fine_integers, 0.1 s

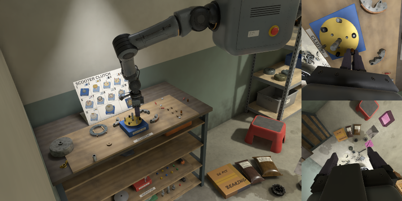R 453 -486 361, 0 0 -100, 0 -100 0, 94. L 247 534 92, 0 1 -100, 99 -15 0, 11. Base. Camera -985 657 899, 85 -15 -50, -21 -98 -7
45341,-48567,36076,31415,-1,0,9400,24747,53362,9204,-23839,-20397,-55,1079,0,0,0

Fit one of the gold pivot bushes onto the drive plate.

45346,-48560,36078,31416,-1,1,9400,24780,53380,9047,-23836,-20401,-76,2579,-1,-1,-3
